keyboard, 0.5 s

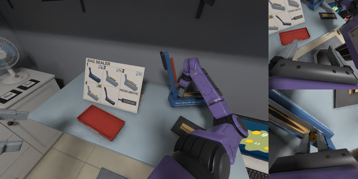R 314 513 557, 0 100 0, -65 0 -76, 24. L -315 284 165, 69 62 38, 50 -3 -87, 94. Base. Camera 1452, 0 65 76, 100 0 0

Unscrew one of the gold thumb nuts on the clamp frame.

R> d1 w5 q59 x8
